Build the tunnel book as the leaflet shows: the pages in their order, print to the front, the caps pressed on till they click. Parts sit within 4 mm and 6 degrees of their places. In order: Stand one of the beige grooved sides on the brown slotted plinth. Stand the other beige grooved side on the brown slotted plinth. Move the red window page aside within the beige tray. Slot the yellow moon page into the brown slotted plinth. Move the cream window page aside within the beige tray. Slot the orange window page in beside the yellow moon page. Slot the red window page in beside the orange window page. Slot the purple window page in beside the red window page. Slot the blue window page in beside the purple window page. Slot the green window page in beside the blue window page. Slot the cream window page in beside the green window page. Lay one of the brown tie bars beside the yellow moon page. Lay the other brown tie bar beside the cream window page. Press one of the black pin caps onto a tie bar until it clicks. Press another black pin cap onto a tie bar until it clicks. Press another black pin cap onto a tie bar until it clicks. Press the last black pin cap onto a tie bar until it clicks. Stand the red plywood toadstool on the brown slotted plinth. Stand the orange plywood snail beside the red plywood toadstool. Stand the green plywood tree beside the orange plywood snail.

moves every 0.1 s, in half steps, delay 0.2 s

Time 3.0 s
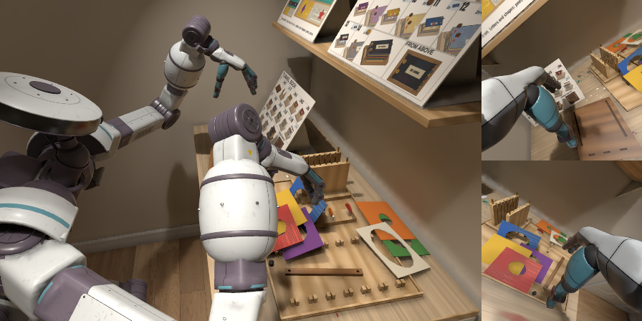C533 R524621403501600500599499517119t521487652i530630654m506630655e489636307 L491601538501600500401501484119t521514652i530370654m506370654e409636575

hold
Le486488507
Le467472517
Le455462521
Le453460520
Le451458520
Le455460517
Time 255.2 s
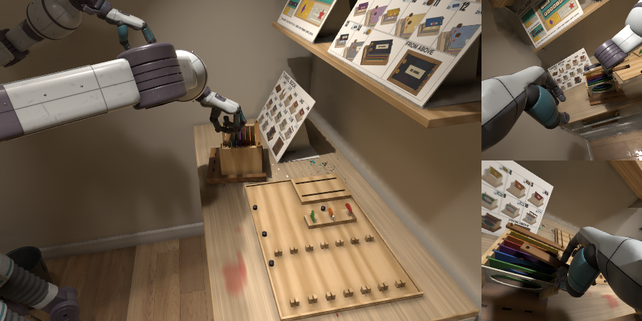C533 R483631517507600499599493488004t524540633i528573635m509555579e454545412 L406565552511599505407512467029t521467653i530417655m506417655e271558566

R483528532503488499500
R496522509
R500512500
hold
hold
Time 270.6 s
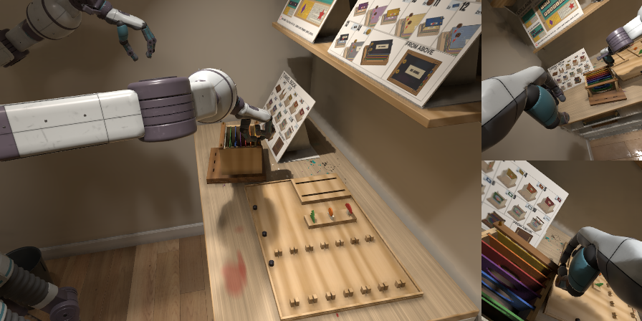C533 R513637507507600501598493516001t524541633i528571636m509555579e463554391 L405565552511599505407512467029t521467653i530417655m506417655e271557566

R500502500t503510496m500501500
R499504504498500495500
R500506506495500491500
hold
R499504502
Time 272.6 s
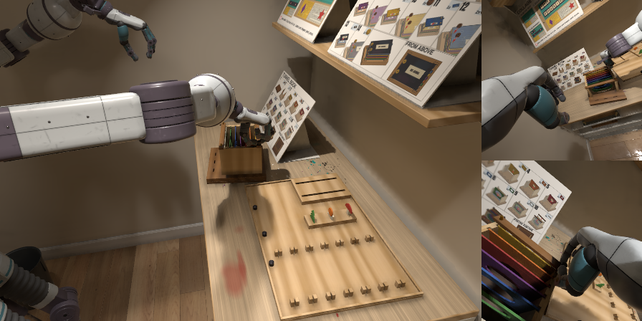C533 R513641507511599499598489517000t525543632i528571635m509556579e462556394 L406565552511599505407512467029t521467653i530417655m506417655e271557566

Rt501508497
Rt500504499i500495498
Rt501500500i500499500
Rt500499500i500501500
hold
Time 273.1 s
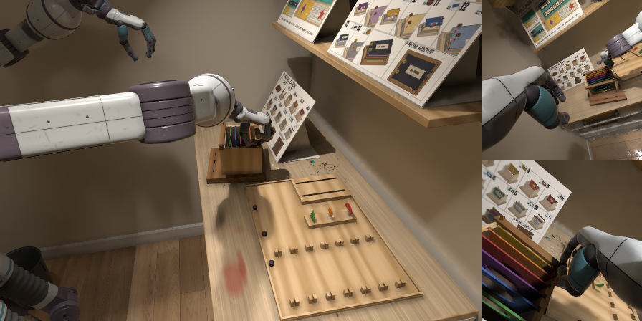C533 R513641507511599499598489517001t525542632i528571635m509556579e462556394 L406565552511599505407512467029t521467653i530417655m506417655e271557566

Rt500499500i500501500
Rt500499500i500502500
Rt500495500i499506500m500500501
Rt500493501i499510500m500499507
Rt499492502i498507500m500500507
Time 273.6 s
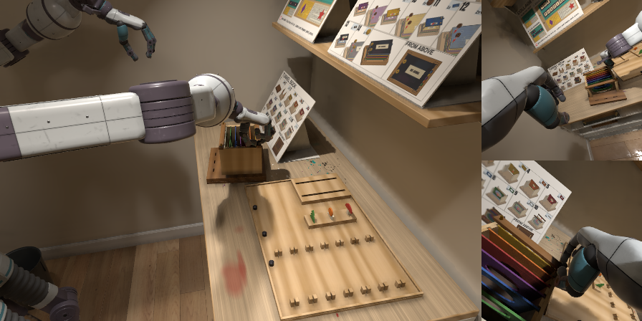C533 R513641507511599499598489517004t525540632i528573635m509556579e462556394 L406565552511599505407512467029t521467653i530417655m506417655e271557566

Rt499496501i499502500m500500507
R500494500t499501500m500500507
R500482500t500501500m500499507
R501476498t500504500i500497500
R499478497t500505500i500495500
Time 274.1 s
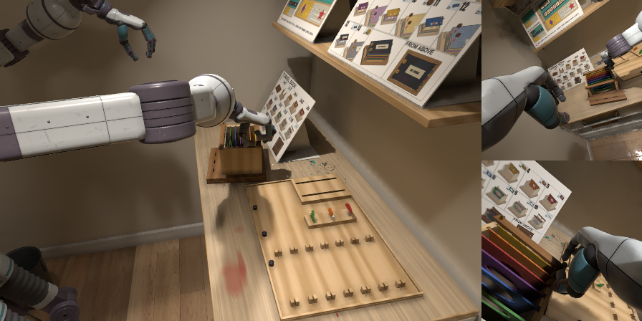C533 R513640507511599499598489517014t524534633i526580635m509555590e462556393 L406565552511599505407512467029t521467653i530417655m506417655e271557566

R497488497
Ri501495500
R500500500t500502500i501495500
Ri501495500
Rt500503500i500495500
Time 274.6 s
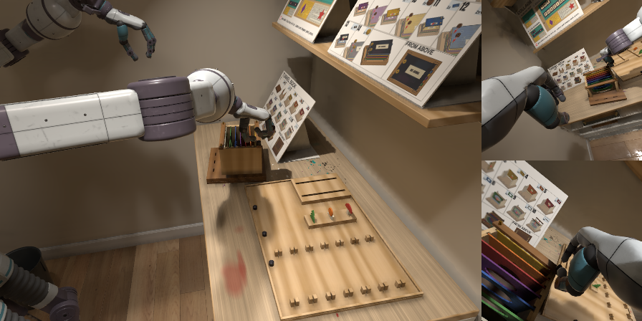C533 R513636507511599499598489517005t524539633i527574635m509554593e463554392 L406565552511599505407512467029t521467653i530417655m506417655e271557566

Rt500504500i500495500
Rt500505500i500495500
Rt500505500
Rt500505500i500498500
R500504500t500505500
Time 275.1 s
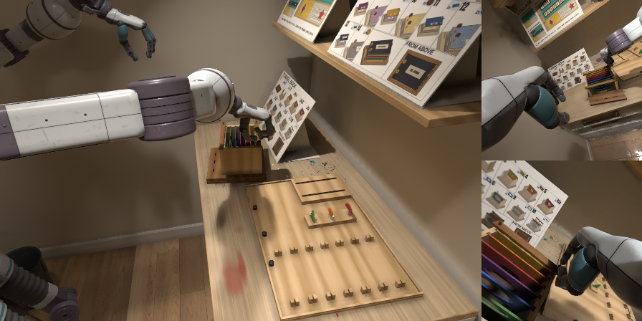C533 R513636507511599499598489517000t524544634i528566636m509554593e463554392 L406565552511599505407512467029t521467653i530417655m506417655e271557566

R500508500t500505500
R500512500t500501499i500498499
R500512500t501504497i501495497m500500498
R500516500t501507495i502491495m500499496
R500520500t501510495i502490495
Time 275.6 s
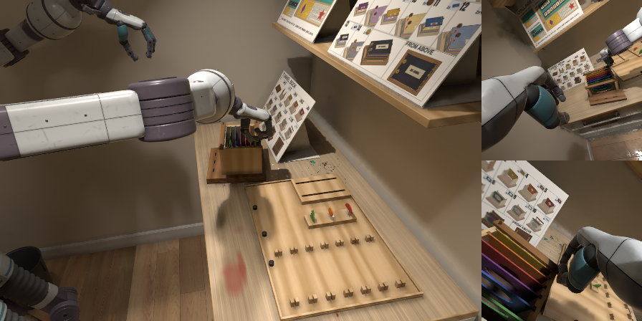C533 R513637507511599499598489517000t524549633i528566635m509554593e463555392 L405565552511599505407512467029t521467653i530417655m506417655e271557566

R500522500m500500496
R498522499m500500496
R502502501m500500496
R502502501m500500496
Rm500500496
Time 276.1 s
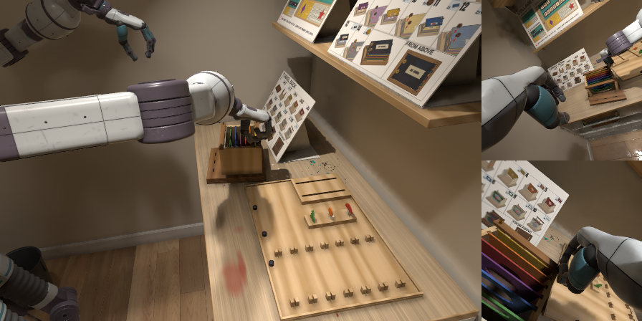C533 R513638507511599500598489516000t524550632i528564634m509554586e463556392 L405565552511599505407512467029t521467653i530417655m506417655e271557566

Rm500500496
Rm500500496
Rm500501497
R500504500
R498494499m500502499
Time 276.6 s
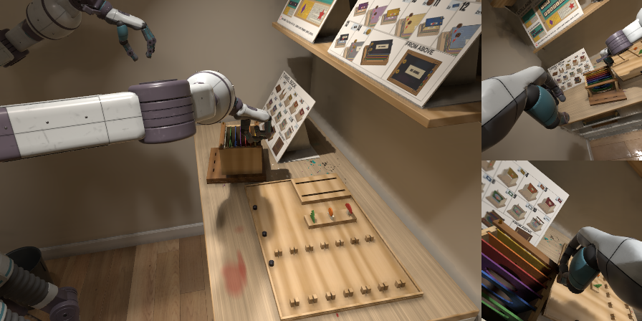C533 R513638507511599499598489517000t524549632i528564634m509554580e463556392 L405565552511599505407512467029t521467653i530417655m506417655e271557566

R498482499
R500472500
R502472501498500499500
R500482500
hold
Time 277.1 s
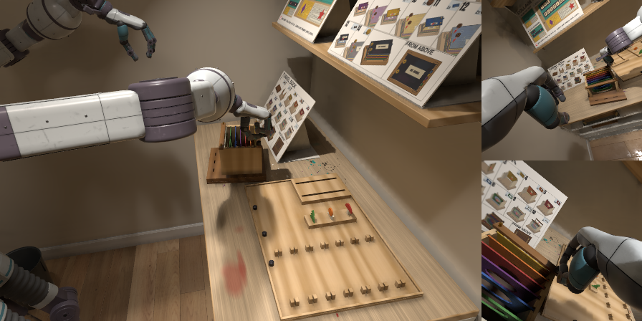C533 R513634507511599499598489517000t524549633i528563634m509556579e463553392 L406565552511599505407512467029t521467653i530417655m506417655e271557566

hold
hold
hold
hold
R500500500
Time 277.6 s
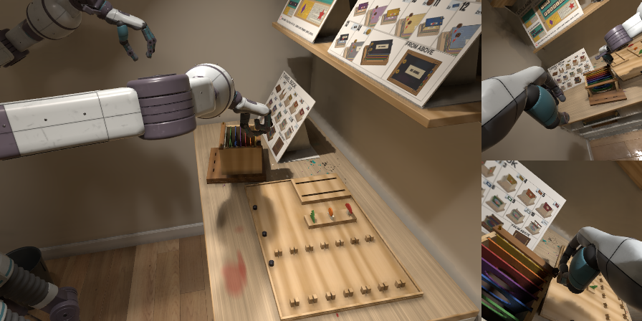C533 R513632507511599498598489517000t524549633i528563634m509556579e463553392 L406565552511599505407512467029t521467653i530417655m506417655e271557566

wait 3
R501500498
R503498493
R506496485501500503500
R507494477500500506500
R510490470500500506500
R512486464499498508500e510506459
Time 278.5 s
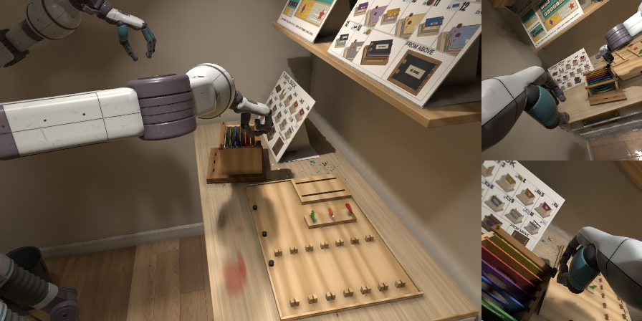C533 R514631505510599499598490517000t524549633i528563634m509556579e464552389 L405565552511599505407512467029t521467653i530417655m506417655e271557566

R515484456501498509500e511512451
R516484448500498511500e511510444
R518478443500498511500e512508438
R521474435500498511500e512510432
R521468431502496512500e510508425
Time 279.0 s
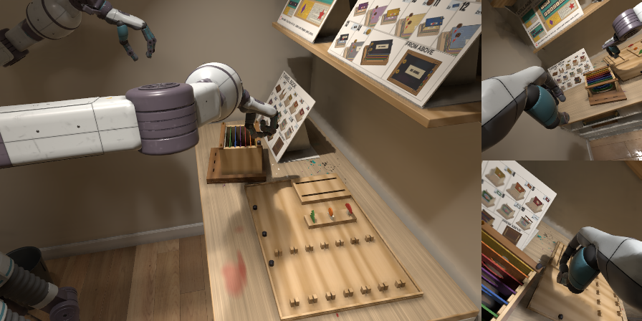C533 R517627493502600498598498518000t524549633i528563634m509556579e467554375 L406565552511599505407512467029t521467653i530417655m506417655e271557566

R522462423502496512500e506506419
R522458416502496512500e503508415
R524454413503496510500e500508412
R524452406503494508500e497508409
R522446401503492508500e492506406
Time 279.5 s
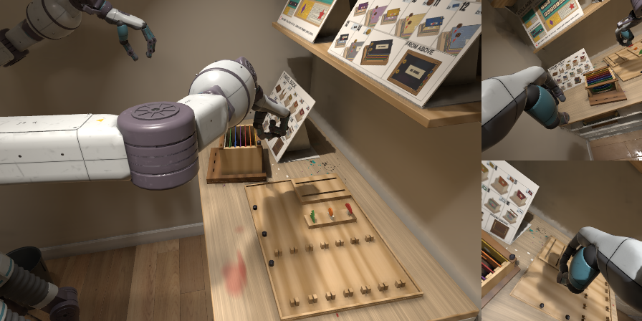C533 R523617472493600500597507522000t524549633i528563634m509556579e469556352 L406565552511599505407512467029t521467653i530417655m506417655e271557566

R521442397503492508500e488506405
R518440393502492505500e485504406
R515442390503492503500e481504406
R514434389504492501500e475500406
R509432390503492499500e471498411
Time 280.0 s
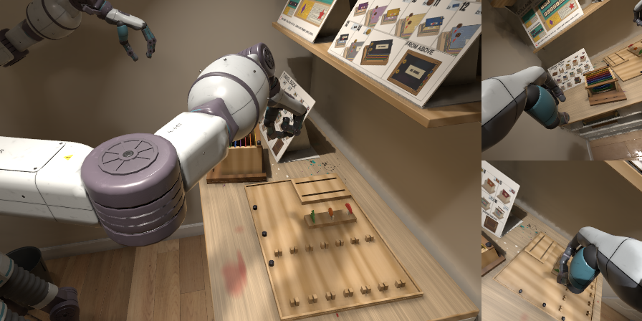C533 R528602445488599503595511529000t524549633i528563634m509556579e465558326 L406565552511599505407512467029t521467653i530417655m506417655e271557566

R505436390501492498500e469500415
R500438392501492498500e468498418
R499440394501494498500e466498422
R495440399500494496500e464494428
R492446406498492495500e464494434
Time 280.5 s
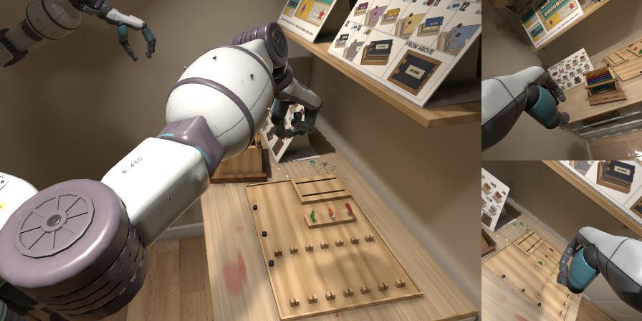C533 R529584414490599504593507536000t524549633i528563634m509556579e456557302 L406565552511599505407512467029t521467653i530417655m506417655e271557566

R489448414498492495500e465494441
R489454420498494495500e466494446
R487458428498496495500e469494453
R487460439498496495500e472494461
R488468448497496497500
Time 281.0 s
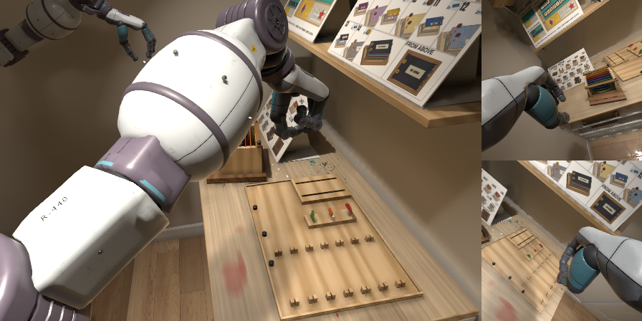C533 R527570390497600503591502542000t524549633i528563634m509556579e446556285 L406565552511599505407512467029t521467653i530417655m506417655e271557566

R488474459499496497500
R492482467499498497500
R495488479
R498492488
hold
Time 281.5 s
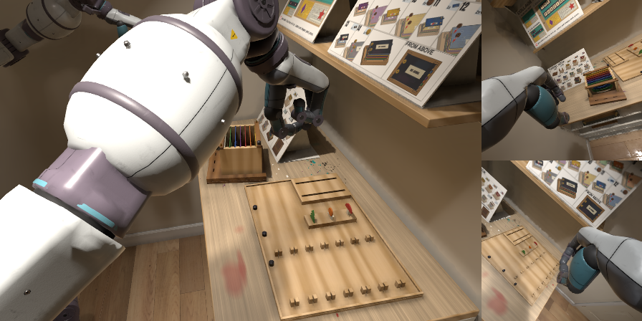C533 R524563378501600501590499544000t524549633i528563634m509556579e441554278 L405565552511599505407512467029t521467653i530417655m506417655e271557566

hold
hold
hold
R496520509500492500500i501492496
R495544519500484500500t501503497i500499498m500499504
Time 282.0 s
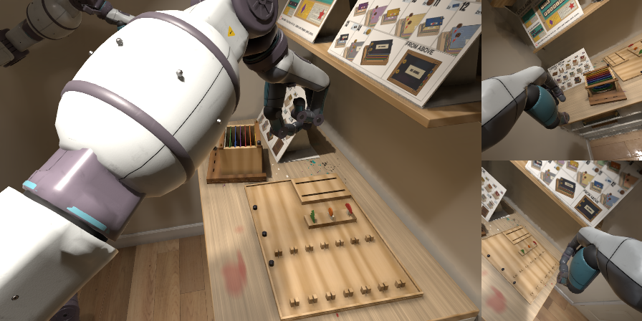C533 R524562377500600501590499544000t524549633i528563634m509556579e441554278 L406565552511599505407512467029t521467653i530417655m506417655e271557566

R494570532500478500500t501493500i499510500m500500507
R493586540501472498500t501486502i498517501m500498510
R491600546503466499500t500486503i498515501m499500508
R488606547504466500500t500492501m499500507
R488608547504466500500m500500504
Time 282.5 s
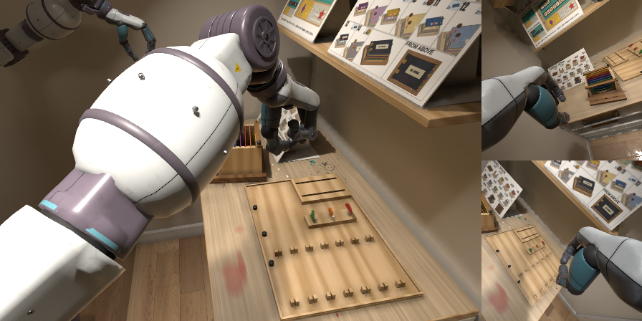C533 R522578385501600501579499561005t525540633i527576635m509554587e440560278 L406565552511599505407512467029t521467653i530417655m506417655e271557566

R490608548503464499500m500500502
R490606548503464499500m500500501e508534518
R489608549503466499500e511536521
R490606548503466499500e511540526
R488610547504464500500e515548534
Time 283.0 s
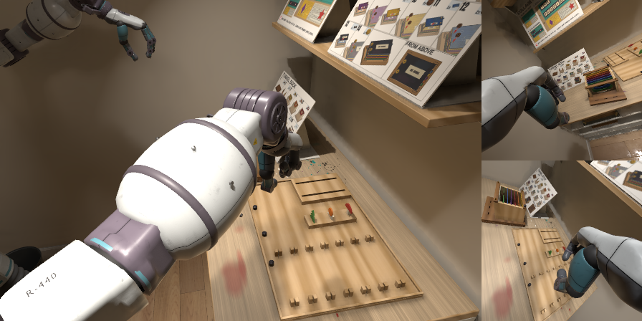C533 R519607398501600503555497584012t524535634i526581635m508555593e442570282 L406565552511599505407512467029t521467653i530417655m506417655e271557566

R490602548504464500500e514548536
R487610549503466499500e517552543
R489606549503466499500e515554549
R492604548503466499500e515554555
R490606548503466499500
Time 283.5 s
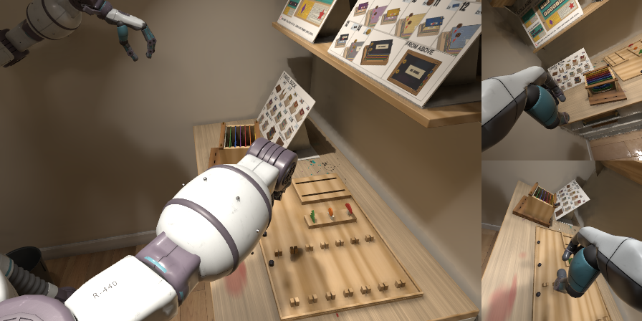C533 R516637411500600505524495597012t524535634i526581635m508555593e446584294 L406565552511599505407512467029t521467653i530417655m506417655e271557566

R488606547503466499500
R489598545501468498500
R490586541501472498500 L500500500
R492566531501478498500e506532550
R496544520501484498500e506518535
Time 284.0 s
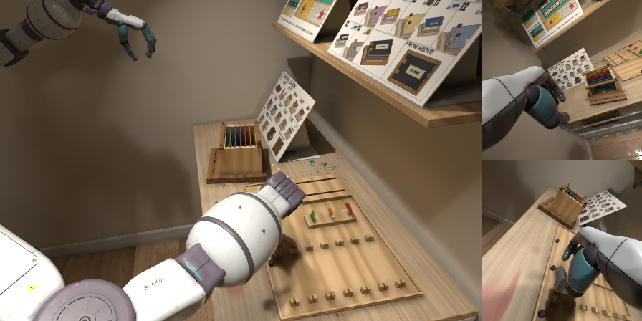C533 R514665424499600507493493600012t524535634i526581635m508555593e449600311 L406565552511599505407512467029t521467653i530417655m506417655e271557566

R499520508
R497508503500498500500
hold
hold
hold
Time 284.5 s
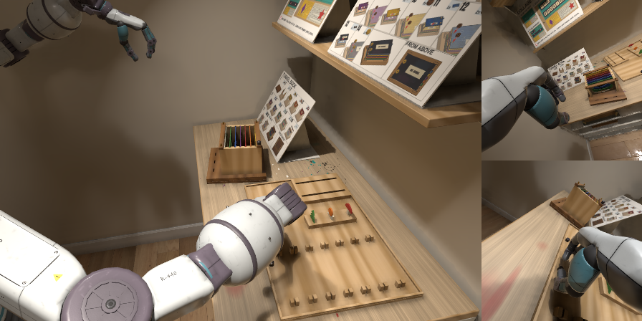C533 R513673428499600507483492598012t524535634i526581635m508555593e450602316 L406565552511599505407512467029t521467653i530417655m506417655e271557566

hold
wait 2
R504502500
R509506499499502502500
R506510500
R503512499
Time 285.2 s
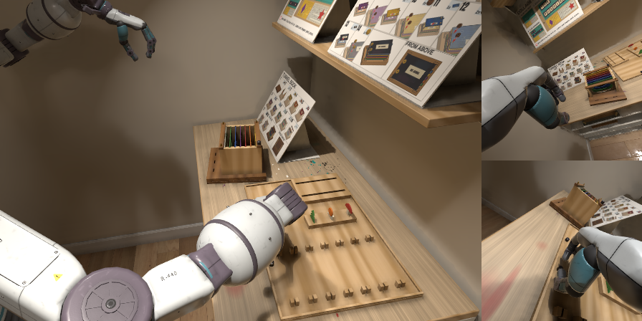C533 R514674428499600507484493598012t524535634i526581635m508555593e450602316 L405565552511599505407512467029t521467653i530417655m506417655e271557566

R500512500
R500510500
R500510500
R500512500
R499512502
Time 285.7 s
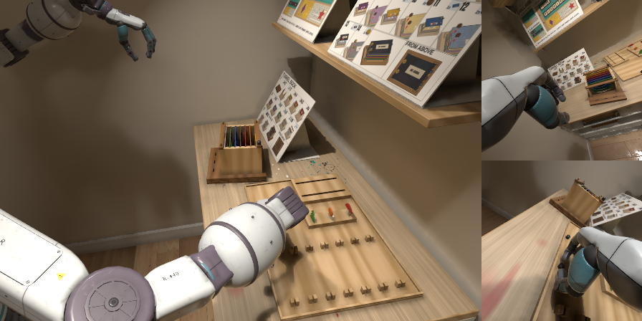C533 R514676428499600507484493598012t524535634i526581635m508555593e450604317 L406565552511599505407512467029t521467653i530417655m506417655e271557566

R498510499
hold
hold
Rt500502500i500498501
Rt500504500i501495501
hold
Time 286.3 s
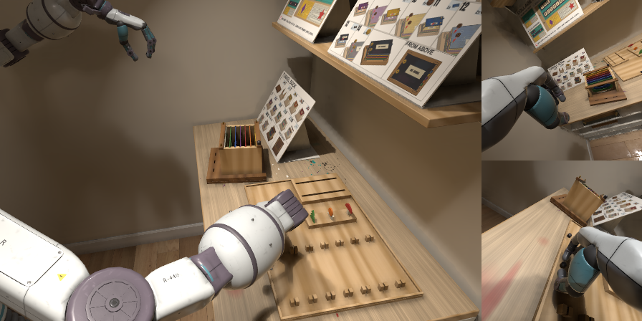C533 R514678428499600507484493598012t524536633i526581635m508555593e449605318 L406565552511599505407512467029t521467653i530417655m506417655e271557566

Rt500503500i501494500
Ri500494500
Rt499502500i500494500
Rt500503500i501494500
Rt500501499i501497498
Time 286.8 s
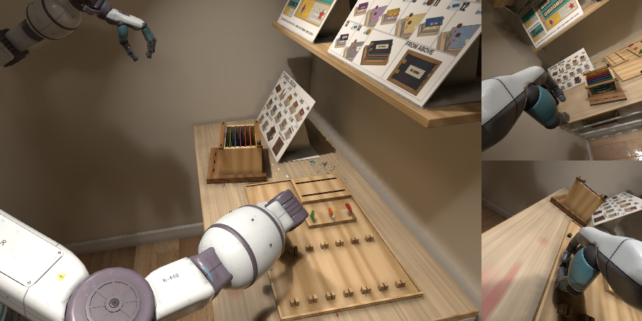C533 R514678428499600507484493598004t525540633i527573636m508555593e449605318 L406565552511599505407512467029t521467653i530417655m506417655e271557566

Rt501505497i501494496m500500496
Rt501509495i501492494
Rm500500496
Rt501511496i502490496m500500496
Rm500500496
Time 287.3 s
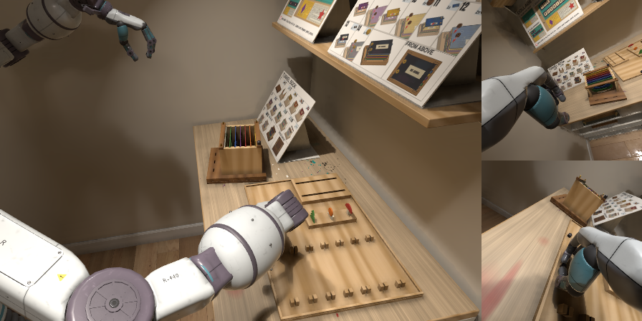C533 R514678428499600507484493598002t524541633i527570635m508555589e449605318 L406565552511599505407512467029t521467653i530417655m506417655e271557566

Ri502490495m500500496
Rm500500496
R502494501
R502478501m500500496
R498462506498502499500
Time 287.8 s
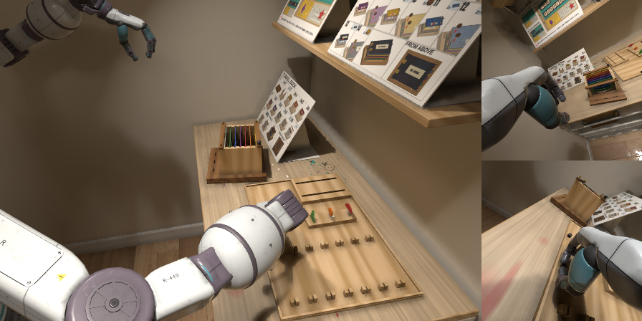C533 R514678428499600507484493598001t523541633i527570636m508555583e449605318 L406565552511599505407512467029t521467653i530417655m506417655e271557566

R490452520500508500500t503510496m500501497
R481450542500516500500e509478493
R468452569500526500500e512478503
R460454590500532500500e513482511
R455454598500536500500
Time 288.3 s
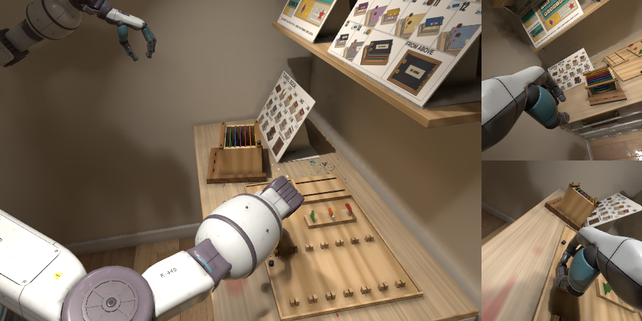C533 R511667434499600506493493600002t524541633i527570636m508556579e451600316 L406565552511599505407512467029t521467653i530417655m506417655e271557566

R452456599501538498500
R453454602503538499500
R454454600503538499500
R454454600501538498500
R454454600501538498500
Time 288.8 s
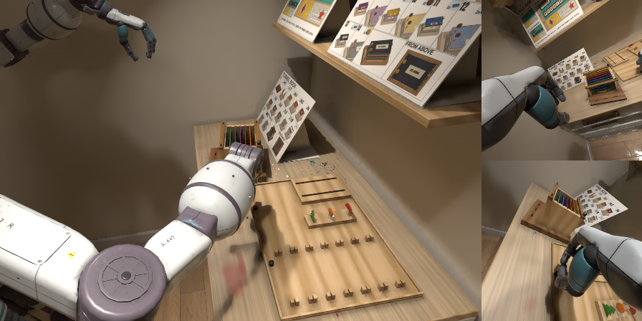C533 R499655461501600507527493596002t524541633i527570636m508556579e455598327 L406565552511599505407512467029t521467653i530417655m506417655e271557566

R456456601501538498500
R456454601499538497500e507510602
R454454600499538497500e505504612
R455454598499536497500e499504616
R458464591499534497500e494504614
